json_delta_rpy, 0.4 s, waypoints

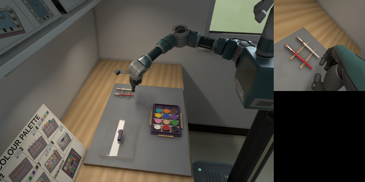R 623 -180 94, 0 0 -100, 19 -98 0, 12, tips 17 27 106, 18 64 108, 6 43 74, -10 40 66, -22 39 59. Base. Camera 475 836 798, 10 -81 -57, -99 -13 1

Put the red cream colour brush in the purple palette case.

{"arm": {"position": {"x": 58.9, "y": -25.7, "z": -35.8}, "rotation": {"roll": -0.2, "pitch": -0.3, "yaw": -9.5}, "grip": 0.08, "thumb": {"thumb_x": 0.5, "thumb_y": 3.4, "thumb_z": -0.6}, "index": {"index_x": 0.1, "index_y": -2.2, "index_z": -0.9}, "middle": {"middle_x": 0.0, "middle_y": 1.0, "middle_z": -0.2}, "ring": {"ring_x": -0.1, "ring_y": 0.1, "ring_z": 0.1}, "little": {"little_x": 0.2, "little_y": 0.0, "little_z": 0.0}}, "base": {"forward": 0.0, "left": 0.1, "turn_left": 0.0}}
